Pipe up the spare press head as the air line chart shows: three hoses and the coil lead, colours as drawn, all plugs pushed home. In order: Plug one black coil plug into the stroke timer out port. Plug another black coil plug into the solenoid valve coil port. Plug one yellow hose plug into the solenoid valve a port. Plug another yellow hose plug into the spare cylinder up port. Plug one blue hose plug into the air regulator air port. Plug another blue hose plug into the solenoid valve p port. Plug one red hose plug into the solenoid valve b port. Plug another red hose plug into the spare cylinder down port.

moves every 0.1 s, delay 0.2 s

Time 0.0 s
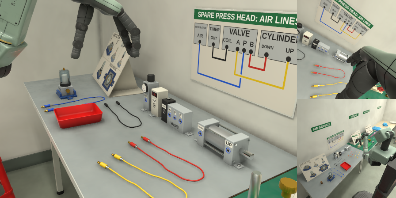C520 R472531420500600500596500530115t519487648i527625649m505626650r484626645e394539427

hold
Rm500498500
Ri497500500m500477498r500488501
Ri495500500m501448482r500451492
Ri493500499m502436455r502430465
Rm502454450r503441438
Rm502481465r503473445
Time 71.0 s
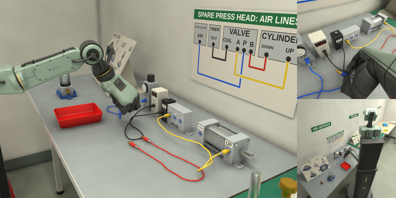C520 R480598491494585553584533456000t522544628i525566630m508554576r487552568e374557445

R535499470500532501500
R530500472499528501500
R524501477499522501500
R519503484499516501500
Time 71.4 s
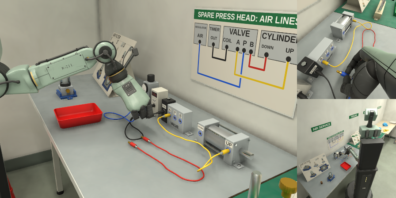C520 R497597477519583552552537423000t522544628i525566630m508554576r487552568e384558448

R512503492499509501500
R505501497
hold
hold
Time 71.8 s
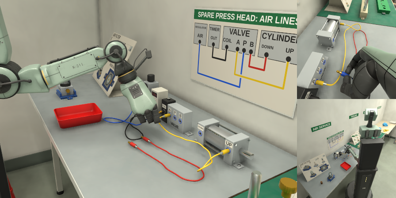C520 R504598471527584548534538414000t522544628i525566630m508554576r487552568e392557450

R508506505496496507500
R517512510493493515500
R522513513492491518500
R522513512492491518500
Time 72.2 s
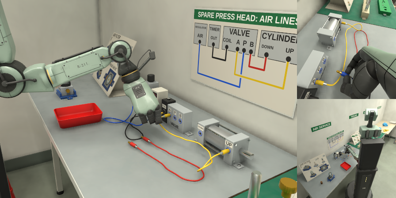C520 R506600472520587545535537414000t522544628i525566630m508554576r487552568e396557451

R519508510494493514500
R515503509496496508500
R511501507
R509500505
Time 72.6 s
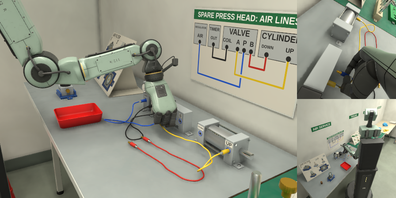C520 R514605477494593537536537414000t522544628i525566630m508554576r487552568e418551457

hold
R502500501
R501500501
hold
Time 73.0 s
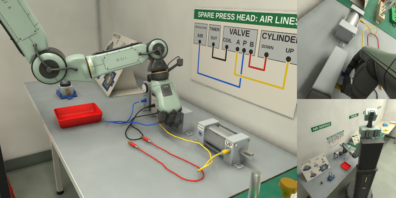C520 R517605478492593536536536414000t522544628i525567630m508554576r487552568e424549459

hold
R504500503500501500500
R507499505500503501500
R509498506500503501500
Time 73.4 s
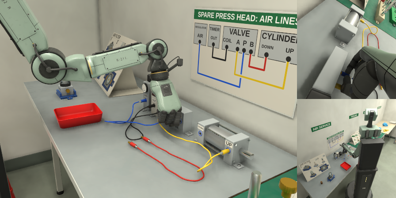C520 R517606479492593536536536414000t521544627i525567630m508554576r487552568e424549459

R509499506499503501500
R510499507499503500500t505517492i504482488r500500499
R512498509499503500500
R514498510500503501500t505517491
